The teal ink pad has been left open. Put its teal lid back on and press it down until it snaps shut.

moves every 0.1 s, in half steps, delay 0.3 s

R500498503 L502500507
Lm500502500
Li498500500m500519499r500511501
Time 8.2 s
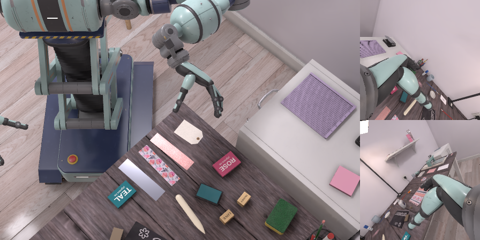C563 R380829397583539459455501411096t515488623i521606624m504606625r487607622e292863462 L509807411491537408402481502096t515512623i521394624m504394625r487393622e540809517

Li496500500m500544485r500542494
Li495500500m502555462r502563467
Lm502540456r503550448
Li498500500r503523456
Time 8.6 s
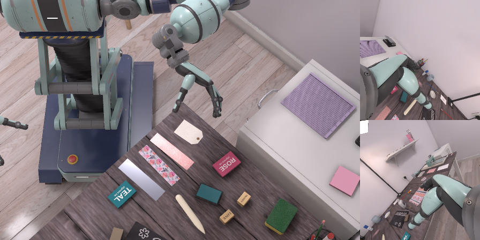C563 R380829397583539459455501411096t515488623i521606624m504606625r487607622e292863462 L509807411491537408402481502096t515512623i520394624m504407625r487401622e540808518

L505498507r501504479
Lm500501494r500500492
Li499500500m500500495
L502506504499500504500t500497501i500504501
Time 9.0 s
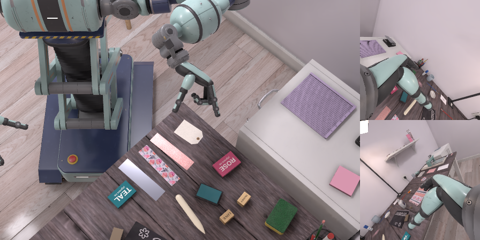C563 R380829397583539459455501411096t515488623i521606624m504606625r487607622e292863462 L509807411491537408402481502071t515512623i516395624m506456580r490460572e540808518

L500518503500502510500t500493501i500507501
L497536503499502520500t500490501i500509501
L494554501499504530500t500489500i500510500
L491566498498504537500t500490500i500506500
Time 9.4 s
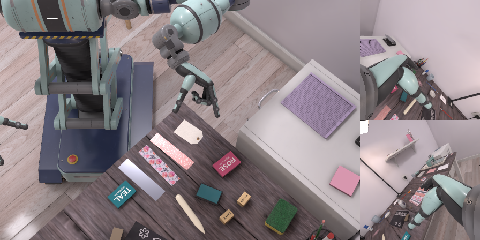C563 R380829397583539459455501411096t515488623i521606624m504606625r487607622e292863462 L509808411490537408402479502069t515511623i515398625m506456574r490460567e540809517

L490570497498506537500t500495500i500506500
L482578493500510534500i500502500e497546497
L470586489504516529500t500490500i500511500m500500499r500499498
L463576485507520516500t500498500i500502500m501500500r500500499
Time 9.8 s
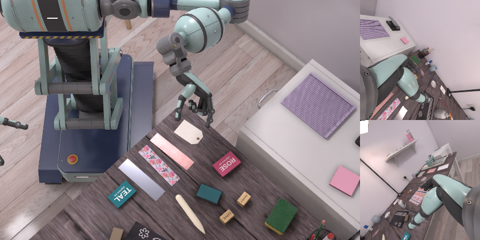C563 R380829397583539459455501411096t515488623i521606624m504606625r487607622e292863462 L507820409479532408410457505050t515497624i515408625m506456574r490460567e541822515

L463556485510522498500t500493500i500507500
L463542485511522486500t500503500i500497500m500500501r500500501e503330490
L460534485512524479500i500497500e486294470
L450532482512528476500e466310444
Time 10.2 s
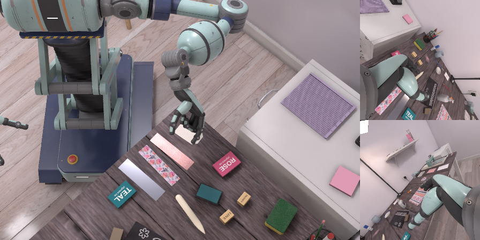C563 R380829397583539459455501411096t515488623i521606624m504606625r487607622e292863462 L499837405463531412419442513041t515492624i515415625m506456574r490460565e540835516

L450530479510530475500e455352426
L451532481512528473500e452398417
L453528482510528472500e451418415
L453530485510528472500
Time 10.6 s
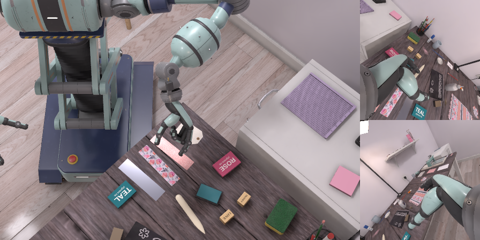C563 R380829397583539459455501411096t515488623i521606624m504606625r487607622e292863462 L489846400454545423415454524044t515494624i515413625m506456575r490460566e538804512

L455528486509526474500
L457528486509524474500
L460528485510526472500
L463526488510526472500
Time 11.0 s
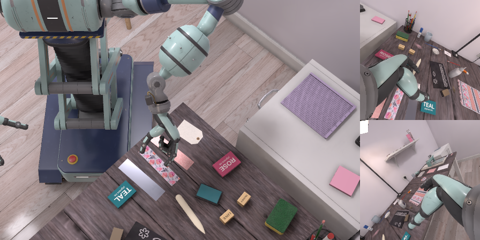C563 R380829397583539459455501411096t515488623i521606624m504606625r487607622e292863462 L478853396450560437413469539045t515494624i515413625m506456575r490460566e530787498

L465526489510524472500e446482430
L465528489509524471500e456504430
L466532488509522471500e468522432
L466536488509522474500e471532432
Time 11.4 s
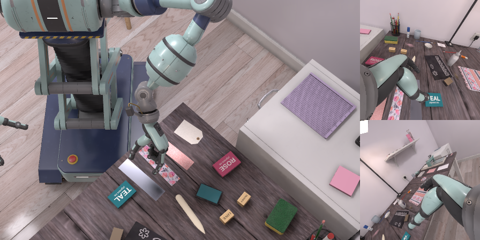C563 R380829397583539459455501411096t515488623i521606624m504606625r487607622e292863462 L470860393454574451417483553045t515494624i515413625m506456575r490460566e520779486

L466550485508520475500e465536427
L469562485505516481500
L476558488503510490500
L486540491
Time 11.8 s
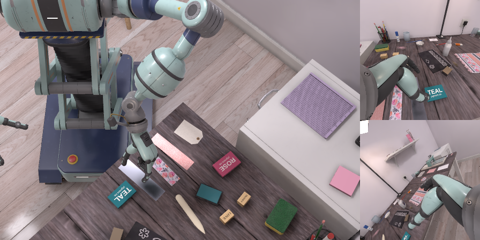C563 R380829397583539459455501411096t515488623i521606624m504606625r487607622e292863462 L462869390463586464425496566045t515494624i515413625m506456575r490460566e514781474

L494522498
hold
hold
hold
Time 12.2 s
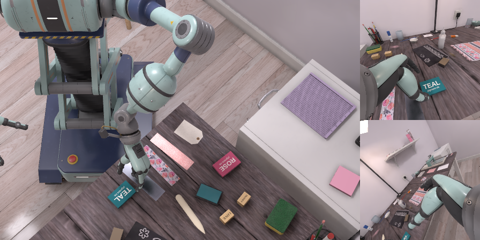C563 R380829397583539459455501411096t515488623i521606624m504606625r487607622e292863462 L458880388468589468429500571045t515494624i515413625m506456575r490460566e508787464

hold
hold
hold
L502498504
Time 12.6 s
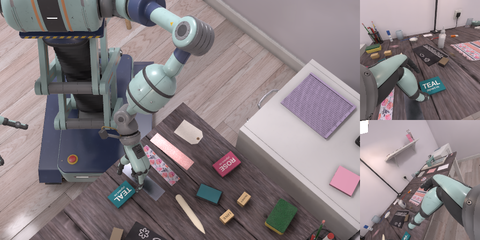C563 R380829397583539459455501411096t515488623i521606624m504606625r487607622e292863462 L458880388467589468429500571045t515494624i515413625m506456575r490460566e507788463

hold
L502498504
hold
hold
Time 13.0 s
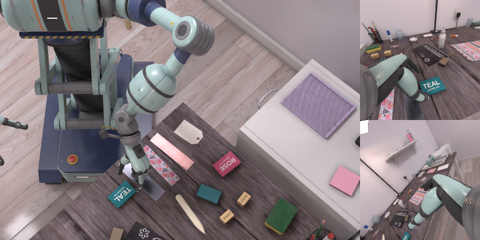C563 R380829397583539459455501411096t515488623i521606624m504606625r487607622e292863462 L458880388467589468429500571045t515494624i515413625m506456575r490460566e507788463

L499500502
L491512492496500502500
L481524482493500505500
L476536475493500505500
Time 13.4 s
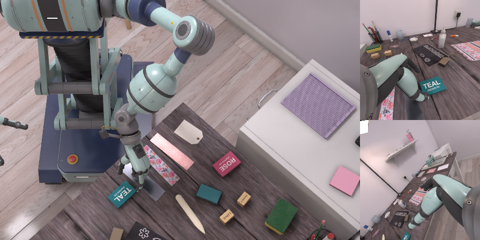C563 R380829397583539459455501411096t515488623i521606624m504606625r487607622e292863462 L458880388467589468429500571045t515494624i515413625m506456575r490460566e508788464

L476540472493500505500
L483538483
L492530494
L497522500
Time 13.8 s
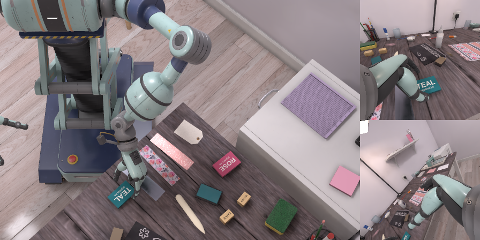C563 R380829397583539459455501411096t515488623i521606624m504606625r487607622e292863462 L454886383465587464429500571045t515494624i515413625m506456575r490460566e505792459

L500516503e481516482
L500506503e483508486
L500506503t498499500e483508486
hold
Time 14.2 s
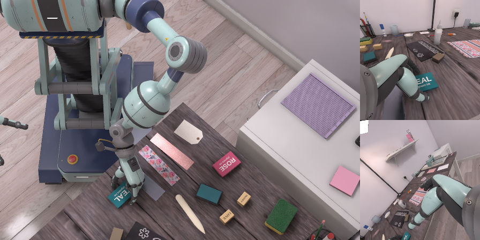C563 R380829397583539459455501411096t515488623i521606624m504606625r487607622e292863462 L452892381464586463429501571045t516494624i515413625m506456575r490460566e502798455

hold
L500502503t498496500i500504500
Lt499495500i500506500
L500500503
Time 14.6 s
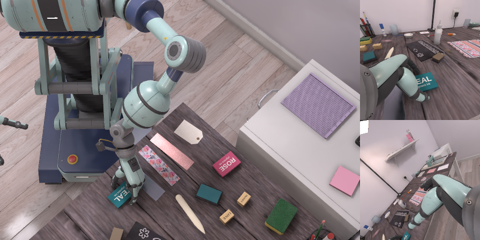C563 R380829397583539459455501411096t515488623i521606624m504606625r487607622e292863462 L452892381464586463429500571045t517494624i515412625m506456575r490460566e502797454

Lt499495500i500505500
Lt499495500i500505500
Li500505500
Lt499495500i500505500
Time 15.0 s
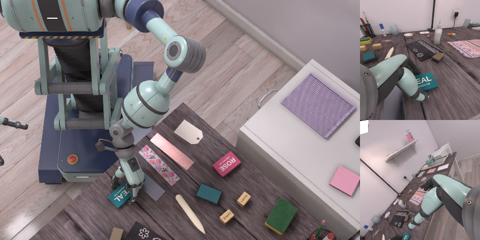C563 R380829397583539459455501411096t515488623i521606624m504606625r487607622e292863462 L452892381464586464429500571040t517492624i515417625m506456575r490460566e502797454

Lt498496500i499505500
Lt498495500i499505500
Lt499499500i500501500
L500496503t499494499i501505499m500500499r500500499
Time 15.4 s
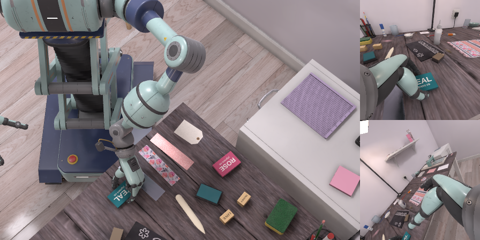C563 R380829397583539459455501411096t515488623i521606624m504606625r487607622e292863462 L452892381464586463429500571034t517489624i515423625m506456575r490460566e502797454

L502486504t499489499i501510498m500500497r500500497
L502466504t500487499i501513498
R499498504 L505448504m500500497r500500497e507484511
L515432510500498500500t501486499i501513498m500500497r500500497e524484525
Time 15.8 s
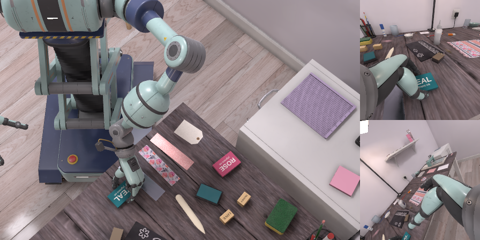C563 R380829397583539459455501411096t515488623i521606624m504606625r487607622e292863462 L452892381464586463429501571032t516488624i515424625m506456574r490460566e501797454

L530426520m500500497e532478537
L553432530500496500500t502486499m500500497r500500497
L570442537500494500500
L581450543500494500500m500500497r500499497
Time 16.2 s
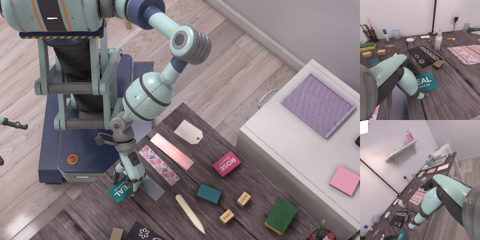C563 R380829397583539459455501411096t515488623i521606624m504606625r487607622e292863462 L454880382464586463429501570031t515487624i515425625m506456570r490460562e505793459

L584456546500494500500
L581460543501494498500t500486498m500500497r500499498
L573464540501494498500
L557470531500494500500m500499498r500499498
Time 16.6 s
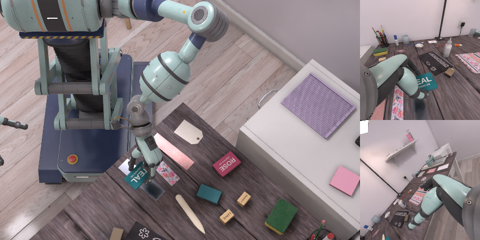C563 R380829397583539459455501411096t515488623i521606624m504606625r487607622e292863462 L467869388465586462426501568031t516487625i515425625m506456567r490459559e518787475

L541478523
L526486516501498498500
L512494507
L505498504
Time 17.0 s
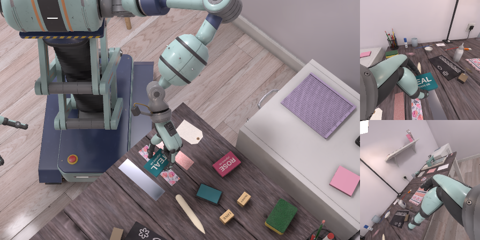C563 R380829397583539459455501411096t515488623i521606624m504606625r487607622e292863462 L483862397467585460424500564031t516487624i514425625m506456564r490458556e528789492

hold
hold
hold
L502496504
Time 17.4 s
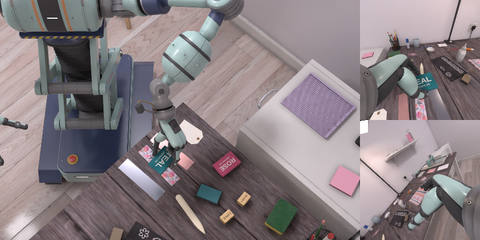C563 R380829397583539459455501411096t515488623i521606624m504606625r487607622e292863462 L485861398467586461423500564031t516487624i514425625m506455563r490458556e530790496

L507494504500498500500
L515494504500496500500
L522492505500494500500
L529490506500494500500
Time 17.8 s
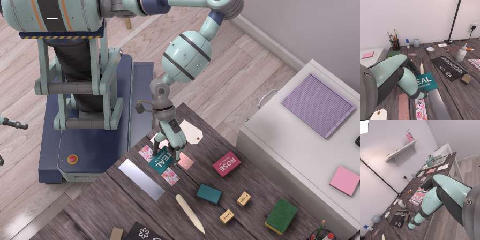C563 R380829397583539459455501411096t515488623i521606624m504606625r487607622e292863462 L486860398467586461423500564031t516487624i514425625m506455563r490458556e530790496

L533488507500492500500
L541486507500490500500e494488498
L548484511500488500500e493486499
L552482512498486499500e496486505
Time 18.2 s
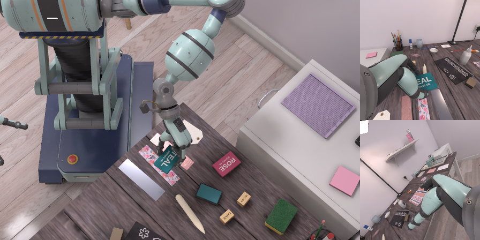C563 R380829397583539459455501411096t515488623i521606624m504606625r487607622e292863462 L490859398469586459421500561031t516487624i514425625m506455563r490458556e531791498

L558482514498486499500e498488506
L566484518500484500500e498490509
L570484522500482500500e496490507
L571486524501480498500e500492510
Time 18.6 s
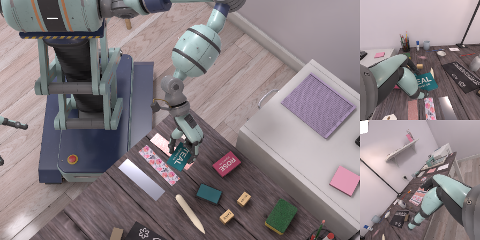C563 R380829397583539459455501411096t515488623i521606624m504606625r487607622e292863462 L500856399473586456416500554031t516487624i514425625m506455563r490458556e533791504

L574486530501478498500e501496511
L579490534501478498500e503502515
L574496535500478500500e505514512
L567504535500480500500e511532509
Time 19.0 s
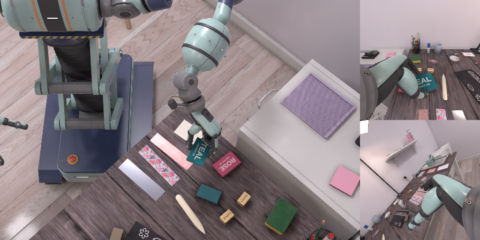C563 R380829397583539459455501411096t515488623i521606624m504606625r487607622e292863462 L515854402479586453409500542031t516487624i514425625m506455563r490458556e535792511

L555508530501482498500e516550503
L542512527500486497500e517566496
L532514521500488497500e518576494
L524512518500490500500e516582487
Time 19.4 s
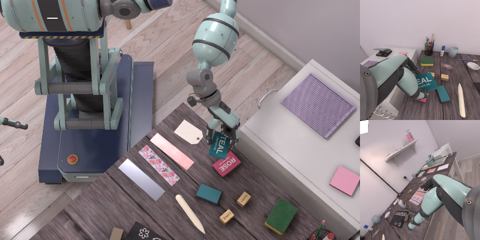C563 R380829397583539459455501411096t515488623i521606624m504606625r487607622e292863462 L530854407485586451404500528031t516487624i514425625m506455563r490458556e537796519

L520514514500492500500e514582483
L514516509500494500500e512582479
L509520505500494500500e512584476
L506520502500494500500e509578471
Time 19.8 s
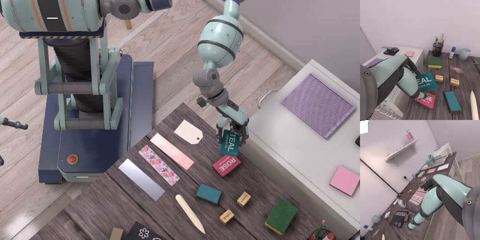C563 R380829397583539459455501411096t515488623i521606624m504606625r487607622e292863462 L537857410490586450402500519031t516487624i514425625m506455563r490458556e539804522

L501518498498496499500e507566467
L498518496498496499500e505562463
L495514491
L492514491500498500500
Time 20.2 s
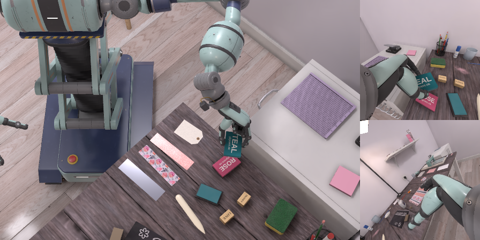C563 R380829397583539459455501411096t515488623i521606624m504606625r487607622e292863462 L539861410492586449401500514031t516487624i514425625m506455563r490458556e540813521

L490510490
Re504502498 L486508486e497546456
L486504486e496540455
L482500480498502499500e497534451
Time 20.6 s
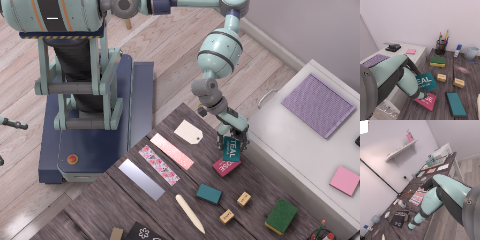C563 R380829397583539459455501411096t515488623i521606624m504606625r487607622e292863462 L538864408493586449401500513031t516487624i514425625m506455563r490458556e541819518

L480500481500502500500e495526452
L484498484500502500500e496520458
L486496486500502500500e496514458
L487494487500502500500e495512459
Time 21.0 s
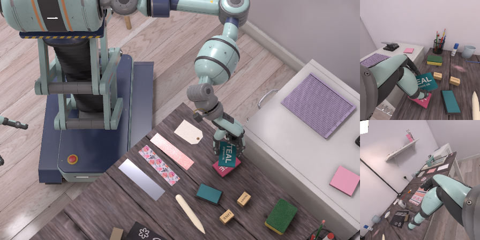C563 R380829397583539459455501411096t515488623i521606624m504606625r487607622e292863462 L534866404493586449401500513031t516487624i514425625m506455563r490458556e540824513

L487492487499502502500e493510461
L489494488499502502500t499487498m500500499r500499500e494508464
L489492491500502500500e494506464
L492492494500502500500e494506466
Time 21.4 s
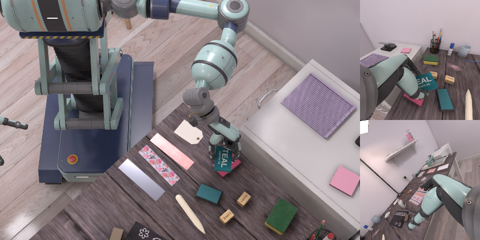C563 R380829397583539459455501411096t515488623i521606624m504606625r487607622e292863462 L531865400493586449401500515031t516487624i514425625m506455563r490458556e540825509

L494494495e494506469
L495494496
hold
L499498502500502500500
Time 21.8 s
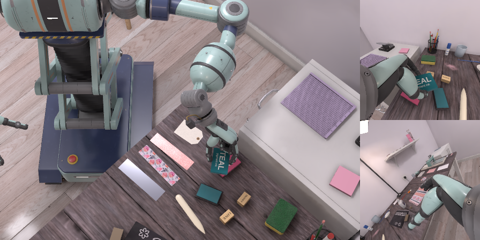C563 R380829397583539459455501411096t515488623i521606624m504606625r487607622e292863462 L529864397491586449401500516032t515487624i514425625m506455563r490457556e539825506

hold
L500498503
hold
Lt502486499
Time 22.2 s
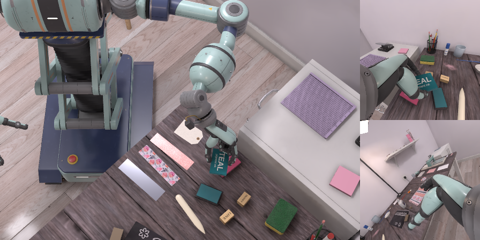C563 R380829397583539459455501411096t515488623i521606624m504606625r487607622e292863462 L528863397491586450401500517032t515487624i514425625m506455562r490457556e539825505

L500500503500496500500
L499502502498490499500
L496504502498482499500
L494510501500472500500
L494514501500466500500
L496514499500464500500
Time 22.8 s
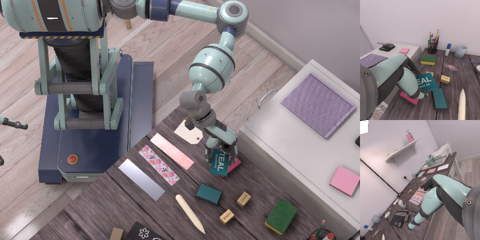C563 R380829397583539459455501411096t515488623i521606624m504606625r487607622e292863462 L528863397493586449401500514031t516487624i514425625m506455562r490457556e539825504

L496514499500462500500
L494514501500462500500
L494514501500462500500
L496512499500462500500
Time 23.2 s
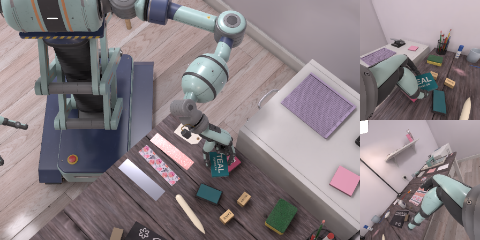C563 R380829397583539459455501411096t515488623i521606624m504606625r487607622e292863462 L528866396505586449400500491031t516487625i514425625m506455562r490457556e536828495

L496514499500462500500e465508432
L494514498500462500500e464498434
L494512498500462500500e463490435
L496514499500462500500e460492436
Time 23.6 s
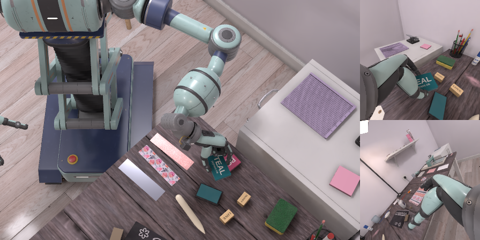C563 R380829397583539459455501411096t515488623i521606624m504606625r487607622e292863462 L527869396517586451406500466031t516487625i514425625m506455562r490457556e532831485

L496514499500462500500e457494436
L496514499500464500500e456486438
L496514499500464500500e454474439
L496512499500462500500e448478437
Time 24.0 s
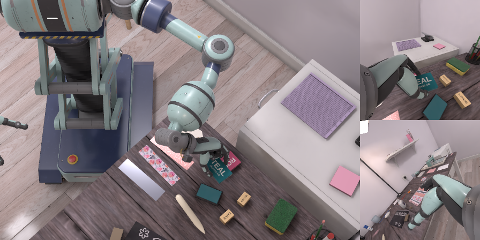C563 R380829397583539459455501411096t515488623i521606624m504606625r487607622e292863462 L527873395532586459422500438031t516487625i514425625m506455562r490457556e526829474

L496510499500464500500e449488442
L496510499500470500500e451492446
L497510500500476500500e456500456
L497504500499484502500e464504465
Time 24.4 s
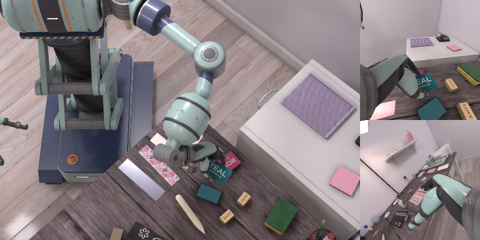C563 R380829397583539459455501411096t515488623i521606624m504606625r487607622e292863462 L526877395542586470442500418031t516487625i514425625m506455562r490457556e519824465

L497502503500490503500
L499502504
L500500503500498500500e477502478
Le478502479
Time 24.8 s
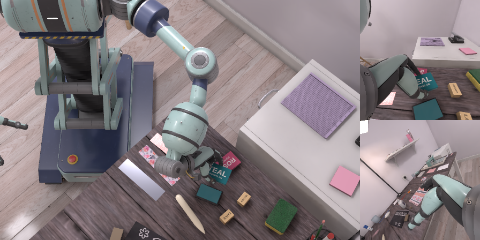C563 R380829397583539459455501411096t515488623i521606624m504606625r487607622e292863462 L526878394547586478458500409031t516487625i514425625m506455562r490457556e514822460

L499498504
hold
hold
hold
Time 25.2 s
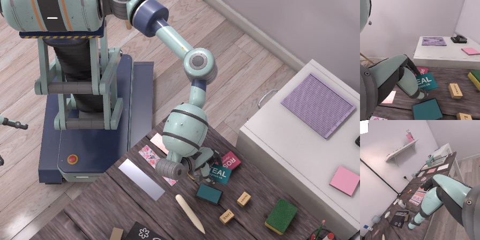C563 R380829397583539459455501411096t515488623i521606624m504606625r487607622e292862462 L526879394547586480461500408031t516487625i514425625m506455562r490457556e513821459

hold
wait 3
L497502497
Re504504498 L492506491e463502467
L485512477501502498500e443498453
